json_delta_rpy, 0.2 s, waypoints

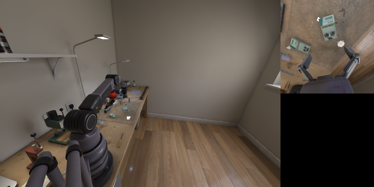R 398 448 118, 0 0 -100, 100 -1 0, 92. Camera 31 -422 605, 51 78 -37, 84 -55 0

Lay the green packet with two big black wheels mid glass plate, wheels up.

{"arm": {"position": {"x": -3.3, "y": -5.0, "z": 12.0}, "rotation": {"roll": -0.1, "pitch": 0.2, "yaw": 0.1}}}
